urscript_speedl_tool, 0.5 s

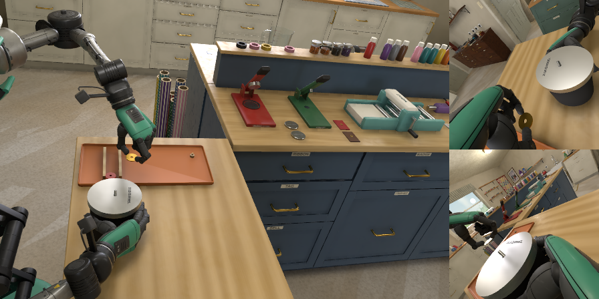R -138 693 689, -42 26 87, 90 -1 44, 96, tips 15 -13 122, 21 111 122, 4 108 126, -13 107 122, -28 101 103. L -127 641 834, -1 100 -1, -82 -1 57, 14, tips 17 -26 107, 17 -66 108, 6 -44 67, -10 -41 60, -21 -40 54. Camera 1622, 10 56 82, 98 -17 0

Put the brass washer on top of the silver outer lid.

speedl(in_tool([0.000, 0.000, 0.000, 0.00, 0.00, 0.00]), a=5) # right
rq_move(11) # right
set_thumb([0.000, 0.000, 0.000]) # right
set_index([0.000, 0.000, 0.000]) # right
set_middle([0.000, 0.000, 0.000]) # right
set_ring([0.000, 0.000, 0.000]) # right
set_little([0.000, 0.000, 0.000]) # right
speedl(in_tool([0.185, -0.106, -0.048, 0.00, 0.00, 0.00]), a=5) # left
rq_move(225) # left
set_thumb([0.000, 0.000, 0.000]) # left
set_index([0.000, 0.000, 0.000]) # left
set_middle([0.000, 0.000, 0.000]) # left
set_ring([0.000, 0.000, 0.000]) # left
set_little([0.000, 0.000, 0.000]) # left
